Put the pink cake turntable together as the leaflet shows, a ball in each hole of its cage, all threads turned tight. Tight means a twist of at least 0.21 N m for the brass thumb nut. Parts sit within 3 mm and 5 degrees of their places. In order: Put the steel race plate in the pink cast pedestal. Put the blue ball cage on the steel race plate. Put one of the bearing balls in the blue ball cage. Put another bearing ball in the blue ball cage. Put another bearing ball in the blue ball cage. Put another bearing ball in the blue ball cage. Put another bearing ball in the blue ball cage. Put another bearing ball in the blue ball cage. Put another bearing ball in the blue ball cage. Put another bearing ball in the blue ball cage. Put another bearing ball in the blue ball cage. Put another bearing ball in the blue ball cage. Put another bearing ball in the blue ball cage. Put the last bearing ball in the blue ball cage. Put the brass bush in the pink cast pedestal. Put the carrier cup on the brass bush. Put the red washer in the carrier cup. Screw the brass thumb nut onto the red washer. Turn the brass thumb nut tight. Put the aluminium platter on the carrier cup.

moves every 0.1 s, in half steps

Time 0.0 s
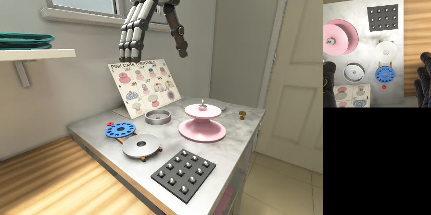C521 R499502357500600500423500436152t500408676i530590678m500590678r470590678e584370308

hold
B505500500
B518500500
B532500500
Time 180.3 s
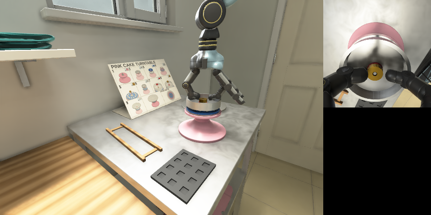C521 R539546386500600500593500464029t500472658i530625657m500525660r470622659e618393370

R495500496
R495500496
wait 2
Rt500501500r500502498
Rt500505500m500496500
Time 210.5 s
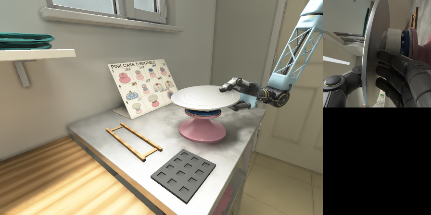C521 R558542389406484471484599497000t500483676i530506677m500506676r470507677e651442394

R497514500500500493500
Rt500530484i500488494m500489495r500487494
R499514502501502496500
R499514502501502496500
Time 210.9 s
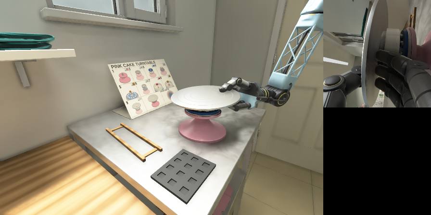C521 R558543389405486471486599497000t500482676i530505676m500504676r470506677e650441394

hold
hold
hold
hold
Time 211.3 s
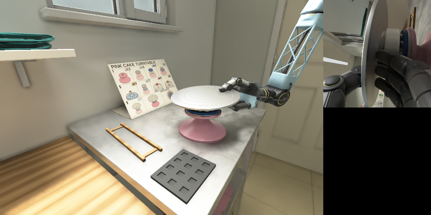C521 R558543389405486471486599498000t500482676i530505676m500504676r470506677e650441394

hold
hold
R499508502
R499502502
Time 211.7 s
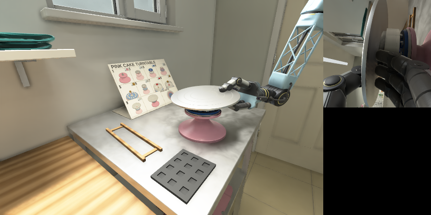C521 R558543389405486471487599498000t500482676i530505677m500505676r470506677e650440394

hold
hold
hold
Rt500489499i500499500m500499500r500499500
Rt500488497
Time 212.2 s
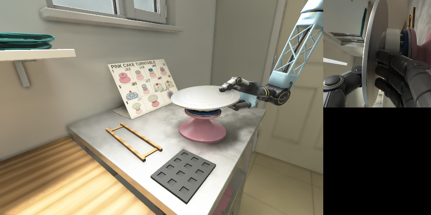C521 R558542389405487471487599498001t500481676i530505677m500505676r470506677e650439394

Rt500490496i500501500m500501500r500501500
Rt500488496i500501500r500501500
Rt500491501
Rt500496503i500502501
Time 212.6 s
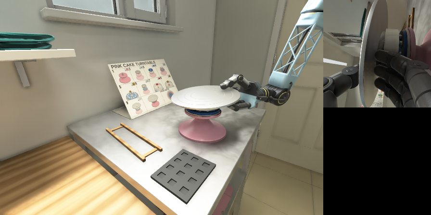C521 R558543389405487471487599498013t500467672i530504676m500503675r470506676e650440394

hold
hold
hold
hold
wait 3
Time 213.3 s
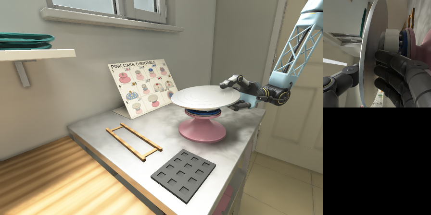C521 R558543389405487471487599498013t500467675i530504676m500503675r470506676e650440394

R503502500
hold
R503504500
R503506502
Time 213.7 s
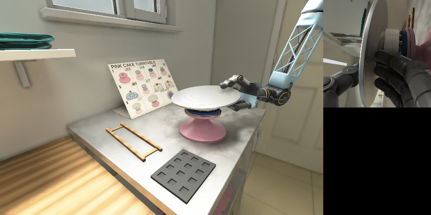C521 R558543389405487471487599498013t500467675i530503676m500503675r470506676e650440394

R503508502
R504510501
R506512502
R508512503t500502500
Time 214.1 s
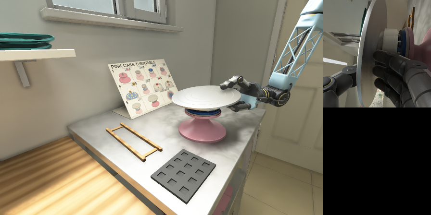C521 R558544389405487471487599498010t500467675i530500675m500500674r470506676e650441394

R509514504500500497500
R503506502i500500499m500501500
R503504500i500497499m500498499
R503504500i500499500m500499500
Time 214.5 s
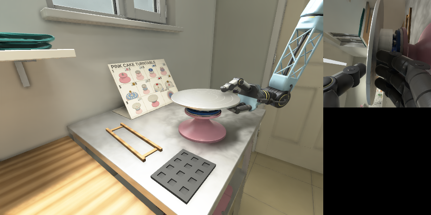C521 R560546389405488471488599497014t500468675i530506677m500506676r470506677e651442394

R504506501501500496500
hold
R498500499
hold
